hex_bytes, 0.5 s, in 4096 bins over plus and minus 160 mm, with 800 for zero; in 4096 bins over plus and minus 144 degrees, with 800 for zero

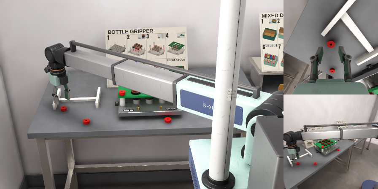R -390 860 1564, 0 100 0, 69 0 72, 48. Camera 923, -1 48 88, 100 3 0

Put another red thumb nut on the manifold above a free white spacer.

80180F9E2800800800811
